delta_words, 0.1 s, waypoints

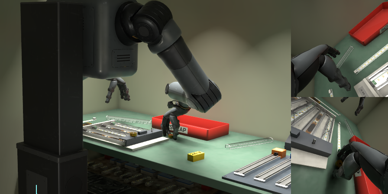R 117 455 1775, 0 100 0, -48 0 88, 46, tips 17 15 123, 26 78 124, 6 76 124, -13 42 61. L -124 345 1994, 1 100 0, -72 1 -69, 96, tips 17 13 122, 29 -106 123, 6 -107 125, -18 -107 121. Base. Camera 1331, 0 16 99, 100 -2 0

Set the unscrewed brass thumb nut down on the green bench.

R down 2 near 1 tipnear 1 ccw 1 open 10t500494500i501507499m500502500r500499503 L right 0 tipaway 0t500500500m500500500 B500500500
